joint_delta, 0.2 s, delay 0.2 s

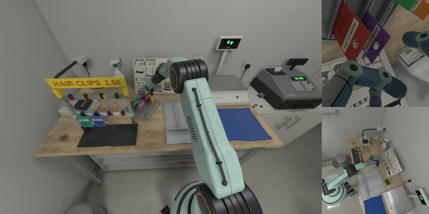R joints 17 46 69 44 43 -77, 714 -107 124, 49 31 -81, 69 42 59, 66, tips 0 28 103, 40 23 147, -42 24 147. Torso joints 302. Base. Camera 40 167 678, 60 -37 -71, -52 -85 0

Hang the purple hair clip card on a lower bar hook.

R503518474512504481501t500500500i500500500m499499500 B500500500
